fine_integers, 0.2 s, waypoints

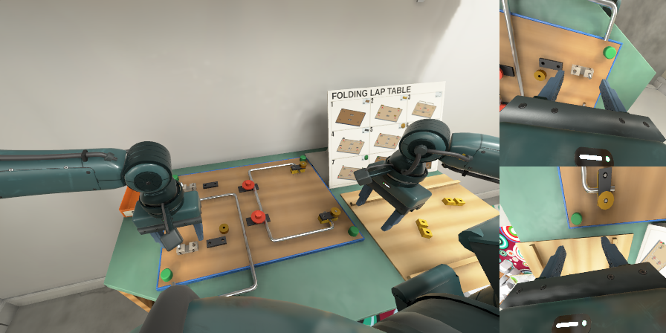R 272 -404 74, -1 0 -100, 100 3 -1, 66. L 361 45 69, -1 -1 -100, 10 99 -1, 67. Base. Head -19 41. Camera 109 -27 468, 71 -24 -66, -32 -95 0
27239,-40352,7427,-21763,-22501,125,6645,36062,4463,6899,-1608,-31310,87,6694,0,0,0,-3303,7202

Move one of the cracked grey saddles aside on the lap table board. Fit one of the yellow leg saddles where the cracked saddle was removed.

24859,-46250,7437,-24830,-19180,193,6645,36117,4455,6884,-1609,-31308,78,6694,1,3,1,-3299,7201
